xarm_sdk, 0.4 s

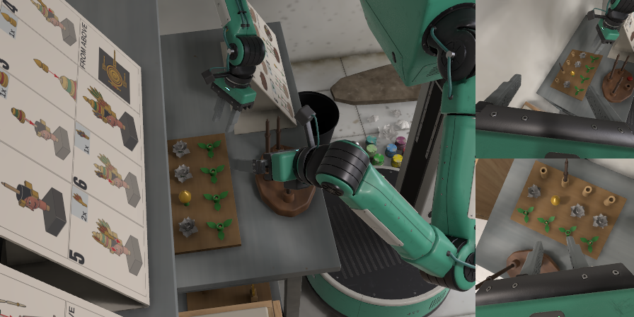R 533 -35 252, 38 18 -91, 44 -90 0, 40. L 533 309 522, 48 -69 -55, -86 -25 -43, 110. Camera 728 1007 1467, -13 -60 -79, -96 27 -5
right.set_servo_cartesian([533.0, -35.3, 252.2, 179.9, -25.0, 26.0])
right.set_gripper_position(311)
left.set_servo_cartesian([532.7, 308.8, 521.9, -141.7, -45.5, -103.3])
left.set_gripper_position(850)

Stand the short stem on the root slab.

right.set_servo_cartesian([625.4, -20.1, 222.6, 179.8, -26.6, 23.2])
left.set_servo_cartesian([532.4, 309.0, 521.9, -141.6, -45.5, -103.3])
